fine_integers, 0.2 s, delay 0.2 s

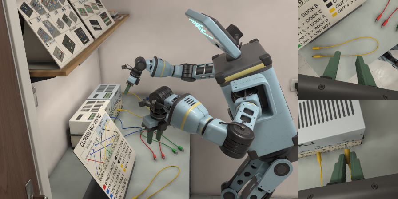R 705 -393 127, 49 -1 -87, -3 -100 0, 11. L 439 407 224, 19 -22 -96, -75 -67 0, 33. Base. Camera 277 1650 900, 13 -92 -37, -99 -12 -5
70543,-39281,12699,30327,-461,7971,1055,43937,40696,22412,27307,-12227,4088,3280,0,0,0

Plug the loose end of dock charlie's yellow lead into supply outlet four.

72547,-39273,12724,30318,-467,7992,79,43931,40707,22412,27307,-12224,4086,3280,11,1,1
